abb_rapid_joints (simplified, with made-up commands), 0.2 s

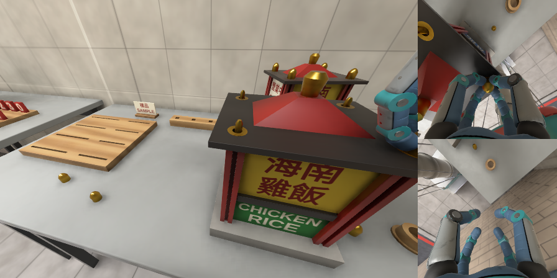R joints 108 114 -92 138 -68 89 -51, 271 -397 321, 0 0 -100, 8 -100 0, 37, tips 0 -25 123, 25 0 124, 0 25 123, -25 0 123. L joints 98 2 -71 85 -87 91 14, 301 -130 236, -3 0 -100, 3 -100 0, 11, tips 0 13 121, 12 0 119, 0 -11 119, -13 0 120. Torso joints 417. Base. Head 15 35. Camera 162 23 306, 79 21 -57, 26 -97 0
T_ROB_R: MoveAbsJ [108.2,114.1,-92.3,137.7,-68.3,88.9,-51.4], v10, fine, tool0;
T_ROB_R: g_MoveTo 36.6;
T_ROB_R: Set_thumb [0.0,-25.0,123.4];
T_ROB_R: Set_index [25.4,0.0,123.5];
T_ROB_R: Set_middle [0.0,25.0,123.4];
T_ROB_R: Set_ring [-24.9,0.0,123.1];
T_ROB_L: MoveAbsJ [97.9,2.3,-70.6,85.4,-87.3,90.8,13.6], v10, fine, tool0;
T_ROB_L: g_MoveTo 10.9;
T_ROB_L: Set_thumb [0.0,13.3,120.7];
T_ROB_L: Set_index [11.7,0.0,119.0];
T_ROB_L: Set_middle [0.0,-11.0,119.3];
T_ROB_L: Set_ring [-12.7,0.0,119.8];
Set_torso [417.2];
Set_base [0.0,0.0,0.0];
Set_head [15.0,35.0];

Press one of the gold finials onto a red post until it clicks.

T_ROB_R: MoveAbsJ [108.3,114.1,-92.3,137.7,-68.2,89.0,-51.4], v10, fine, tool0;
T_ROB_R: g_MoveTo 36.8;
T_ROB_R: Set_thumb [0.0,-25.5,123.3];
T_ROB_R: Set_index [26.0,0.0,123.5];
T_ROB_R: Set_middle [0.0,24.7,123.3];
T_ROB_R: Set_ring [-24.6,0.0,123.1];
T_ROB_L: MoveAbsJ [97.9,2.2,-70.6,85.4,-87.1,91.0,13.6], v10, fine, tool0;
T_ROB_L: g_MoveTo 0.0;
T_ROB_L: Set_thumb [0.0,7.3,117.7];
T_ROB_L: Set_index [3.7,0.0,115.0];
T_ROB_L: Set_middle [0.0,-2.0,115.3];
T_ROB_L: Set_ring [-3.7,0.0,115.8];
Set_head [14.9,35.0];
